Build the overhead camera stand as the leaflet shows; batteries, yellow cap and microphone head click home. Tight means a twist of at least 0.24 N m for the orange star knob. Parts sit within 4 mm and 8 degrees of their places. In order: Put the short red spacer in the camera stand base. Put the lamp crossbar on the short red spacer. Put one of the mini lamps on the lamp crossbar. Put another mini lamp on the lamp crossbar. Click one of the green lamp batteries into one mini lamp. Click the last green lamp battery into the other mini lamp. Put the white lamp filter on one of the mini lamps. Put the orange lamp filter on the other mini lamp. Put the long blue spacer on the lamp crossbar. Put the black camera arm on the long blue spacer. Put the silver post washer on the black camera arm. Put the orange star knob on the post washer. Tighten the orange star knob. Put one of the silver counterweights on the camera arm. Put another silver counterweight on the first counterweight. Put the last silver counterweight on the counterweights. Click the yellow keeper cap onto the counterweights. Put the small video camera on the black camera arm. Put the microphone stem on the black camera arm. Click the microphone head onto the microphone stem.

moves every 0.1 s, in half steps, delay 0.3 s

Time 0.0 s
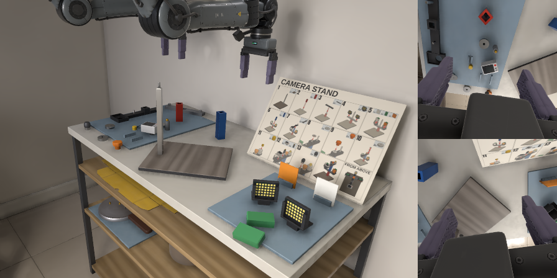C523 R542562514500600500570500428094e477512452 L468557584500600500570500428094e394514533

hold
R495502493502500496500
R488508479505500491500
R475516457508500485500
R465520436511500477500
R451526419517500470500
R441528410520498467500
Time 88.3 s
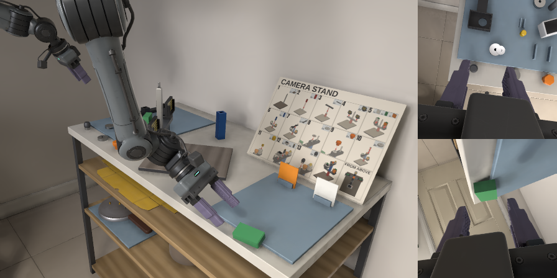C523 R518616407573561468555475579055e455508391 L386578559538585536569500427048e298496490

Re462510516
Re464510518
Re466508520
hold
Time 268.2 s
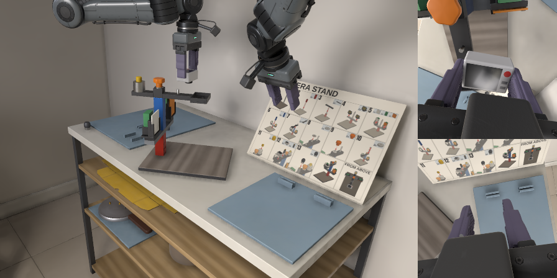C523 R554563455538585537569500428043e536471356 L489559509500600501539499592063e401513515

L511520489500492498500
L500514498
L500504500
hold
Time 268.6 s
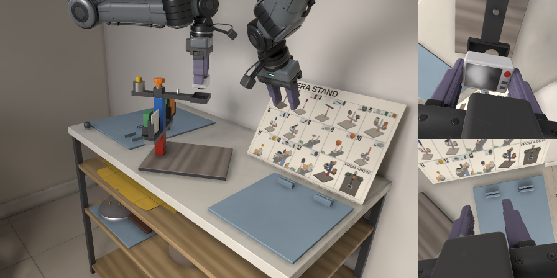C523 R555563455538585537569500428043e536471356 L498561499500600501519499598063e414513511

hold
hold
L500504500499500506500
L500508500495500511500
L500508502495500511500
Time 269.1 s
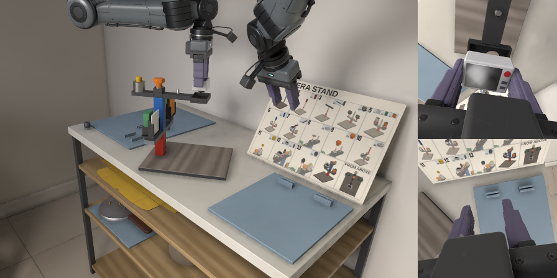C523 R554563455538585537569500428043e536471356 L498563499501600501518499598063e413513510

L498510502495502511500
L500510502497502508500
L502508500497500506500
L502510500
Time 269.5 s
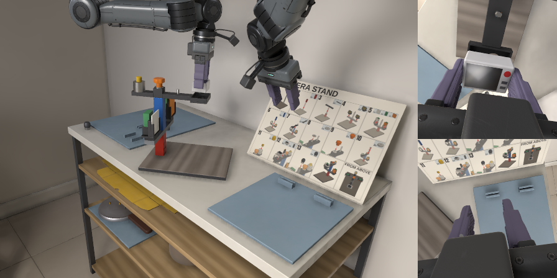C523 R555563455538585537569500428043e536471356 L498564499496600498518502598063e416513508

L500510500
L500508502
L504504504
L504502504
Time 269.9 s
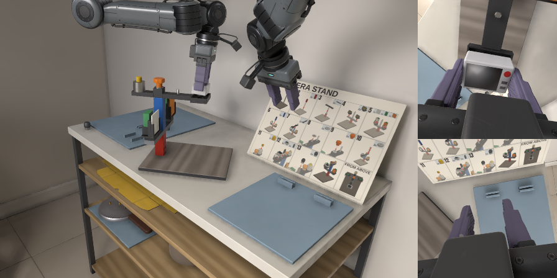C523 R554563455538585537569500428043e536471356 L498567499490599496518506598063e418512506

L504502502504500496500
L502504502505500491500
L502504502507500487500
L500504502507500487500
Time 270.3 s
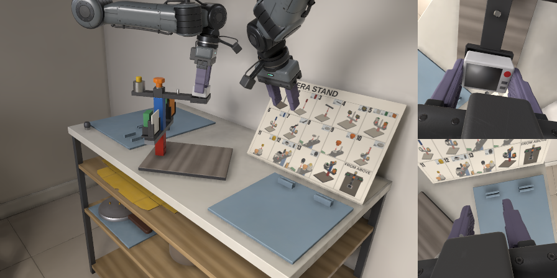C523 R554563455538585537569500428043e536471356 L498568499489599496518506598063e419512505

L500506502505502489500
L500508500503502494500
L500508500
L500506500
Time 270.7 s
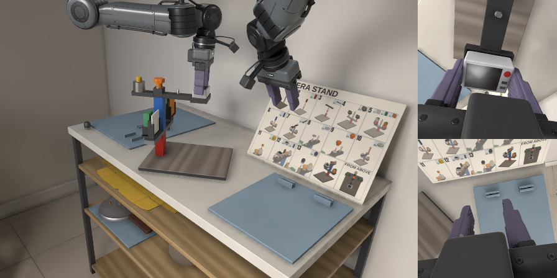C523 R554563455538585537569500428043e536471356 L498569499496600499517502598063e415513505

hold
hold
L500500502500498498500
hold
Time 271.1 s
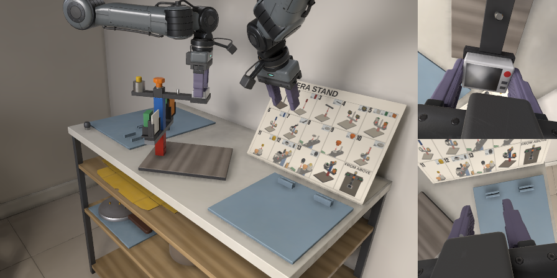C523 R554563455538585537569500428043e536471356 L498571499500600501518499598063e413513504

L500500504500498500500
L501500506500496500500
L501500506502496500500
hold
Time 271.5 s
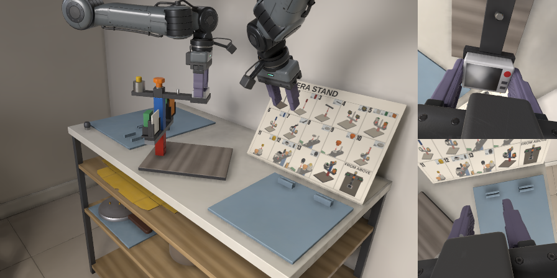C523 R554563455538585537569500428043e536471356 L498571499500600501517499598063e413513503

L501500506
L501500506502498500500
hold
hold
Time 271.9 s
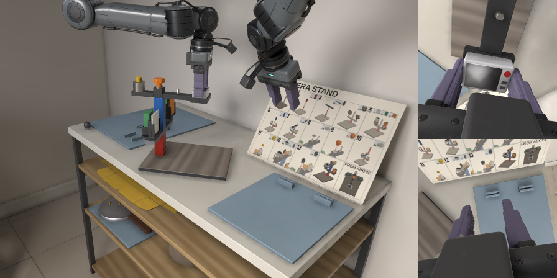C523 R554563455538585537569500428043e536471356 L498571500500600500516499599063e413513503

L500500502500500500500
L500500500500502500513
hold
hold
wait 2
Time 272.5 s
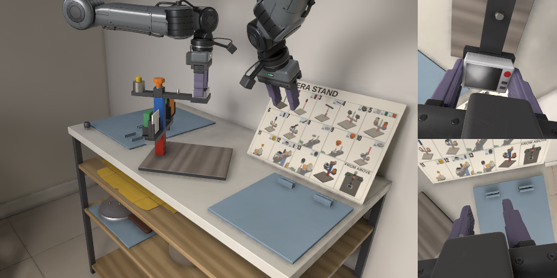C523 R554563455538585537569500428043e536471356 L498571500500600500516500599063e413513503

hold
L500498500
L498486500
L496472502500502500465
L492462519500510500500
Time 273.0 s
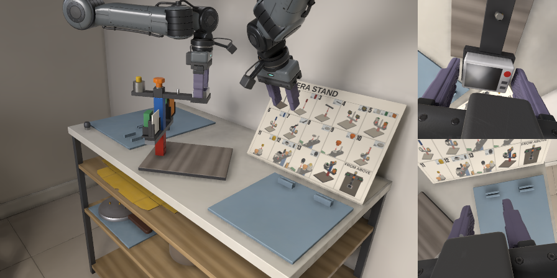C523 R554563455538585537569500428043e536471356 L498571500500600501516499599076e413513504

L480460538500518500500
L464476569500530500500
L452494592500542502500
L445508601500550502500
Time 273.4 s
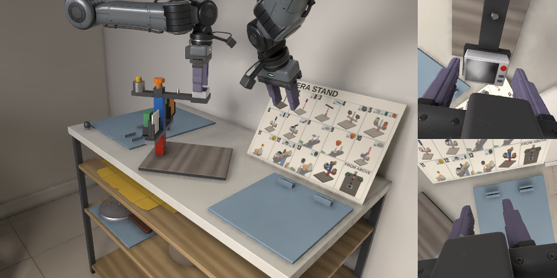C523 R554563455538585537569500428043e536470356 L497565501500600501519499598076e412513508

L445516601500552500500
L447534597500554500500
L452552592500554500500
L457570583500552502500
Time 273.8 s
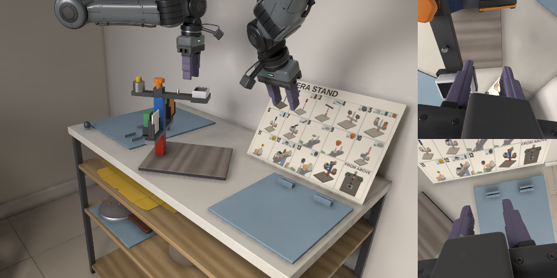C523 R554563455538585537569500428043e536470356 L488563520500600501547500588041e401513512

L460582575502552502500
L464590569502552500500
L465592564500550500500
L469588562500546500500
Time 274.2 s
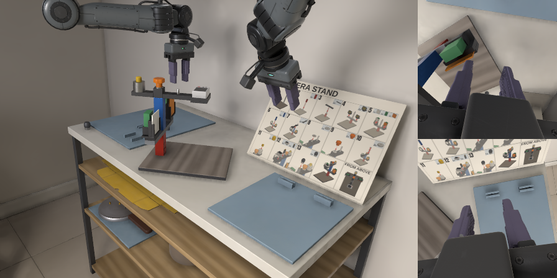C523 R554563455538585537569500428043e536470356 L477573540500600500578500562041e397514501

L473580559502544498500
L475568549502538498500
L480556538500530500500
L487538528500520500500
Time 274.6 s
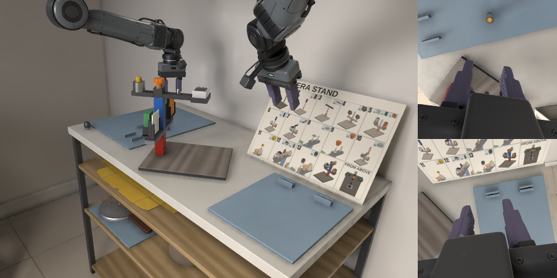C523 R554563455538585537569500428043e536471356 L468593555499600500596501529041e403514498

L492522519500512500500
L495512509500506500500
hold
hold
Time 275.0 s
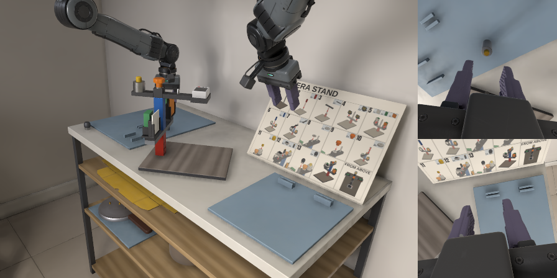C523 R554563455538585537569500428043e536471356 L464605564500600500600500506041e406514504

hold
L500514500
L500532500500498500500
L500544500500496500500
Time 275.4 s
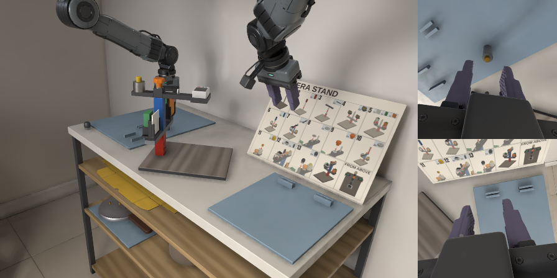C523 R554563455538585537569500428043e536471356 L463607565500600500600500503041e407514506

L502550500
L500546500
L500538500
L498530500
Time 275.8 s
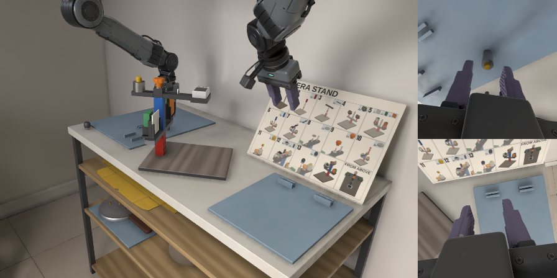C523 R554563455538585537569500428043e536471356 L463615565500600500600500505041e409513508

L500520500
L500510500
hold
hold
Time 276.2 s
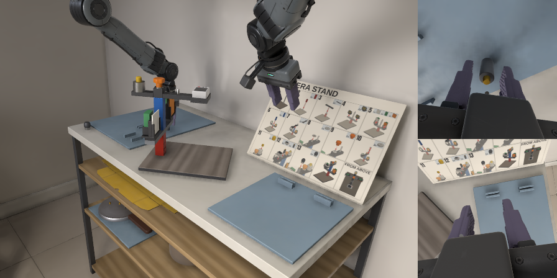C523 R554563455538585537569500428043e536471356 L463622565500600500600500505041e414512513

L500500500500498500460
hold
hold
hold
hold
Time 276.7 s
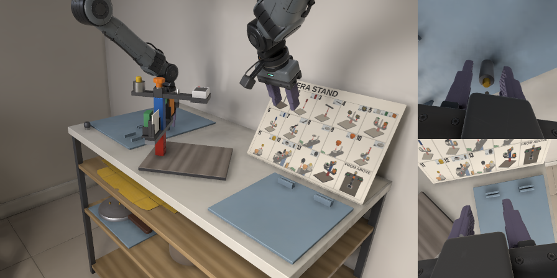C523 R554563455538585537569500428043e536471356 L463623565500600500600500505041e415512513

hold
hold
hold
hold
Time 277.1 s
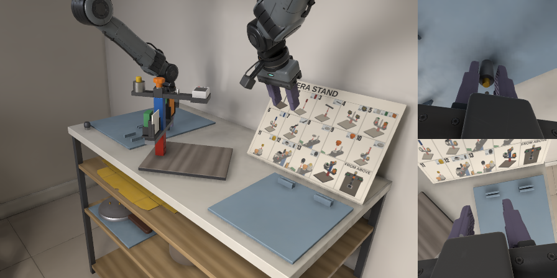C523 R554563455538585537569500428043e536471356 L464623565500600500600500506020e415512513

hold
L500484500e483504494
L500468498
L501448492
L506428481
L509410469
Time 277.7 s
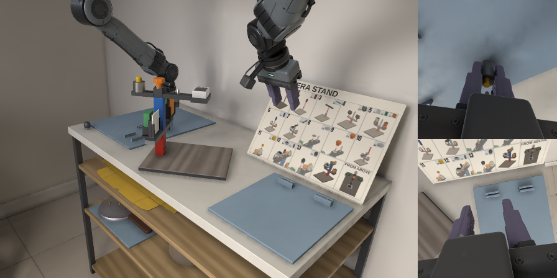C523 R555563455538585537569500428043e536471356 L464622565500600500600500506019e413512513

L511400458
L512394450500498500500
L514394446
L515400440
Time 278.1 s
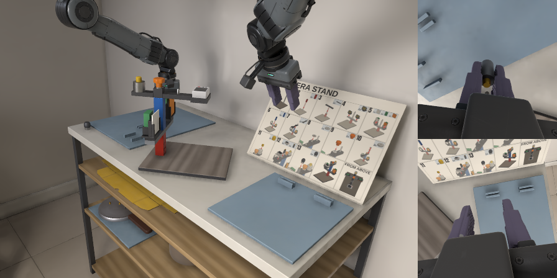C523 R554563455538585537569500428043e536471356 L464607561500600500600500506019e405514504

L520408429498498500500
L523420417
L526430407500498500500
L527442398500498500500
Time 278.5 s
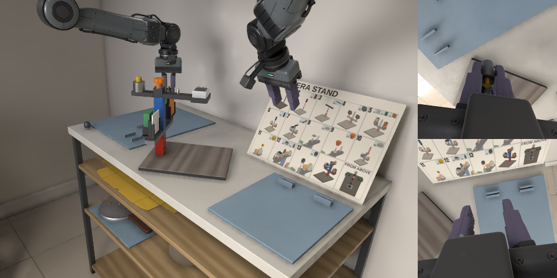C523 R554563455538585537569500428043e536471356 L467583549500600501600500507019e395514496

L526454394498498500500
L528460394
L527466400498498500500
L523474415
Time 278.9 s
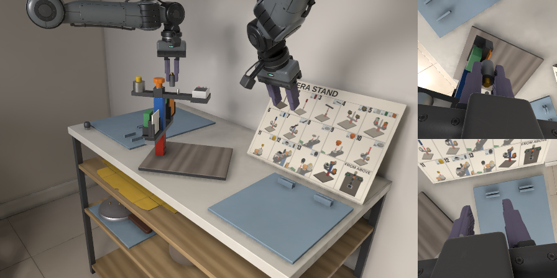C523 R554563455538585537569500428043e536471356 L472569532501600501600499508019e387513499

L519482433e517502508
L512500460e510502499
L504514483e503500494
L500514496e499500494
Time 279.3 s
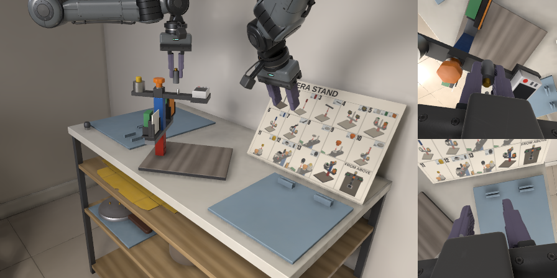C523 R554563455538585537569500428043e536471356 L478560508501600500600499509019e388513505

L500506500e500500498
hold
hold
hold
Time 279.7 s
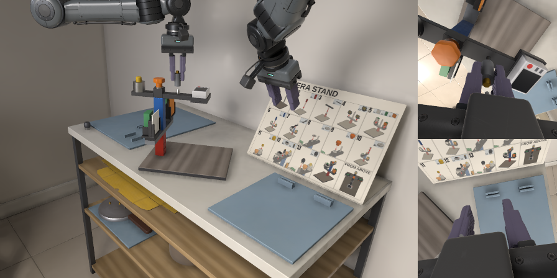C523 R554563455538585537569500428043e536471356 L480561503500600500600500509019e389513505

L502504500
L504508500502498500500
L504510500
L500512502500500500500
L500512500
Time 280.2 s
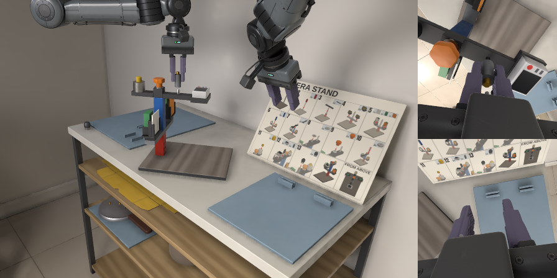C523 R554563455538585537569500428043e536471356 L480562503500600500600500510019e390513505

L500512500
L500510500
L500510500
L500510500
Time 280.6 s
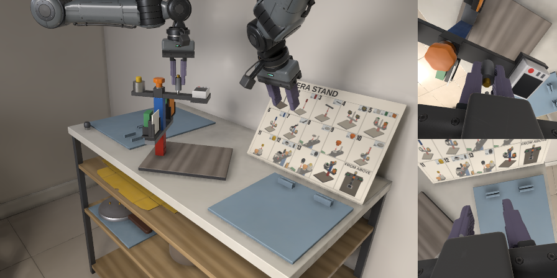C523 R554563455538585537569500428043e536471356 L480565503500600500599500510019e390513504

L500510500
L500508500
hold
hold
